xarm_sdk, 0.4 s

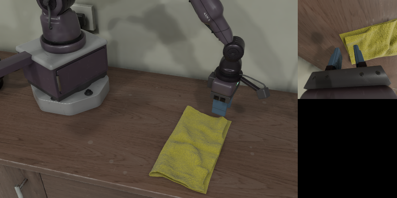R 439 185 857, 0 0 -100, 17 -99 0, 34. Camera 700 -470 1392, -50 62 -61, 77 64 2
arm.set_servo_cartesian([439.3, 185.3, 857.1, 179.8, 0.1, 9.7])
arm.set_gripper_position(310)

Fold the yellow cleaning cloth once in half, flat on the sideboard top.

arm.set_servo_cartesian([437.0, 186.0, 851.4, 180.3, 0.2, 10.4])
arm.set_gripper_position(283)
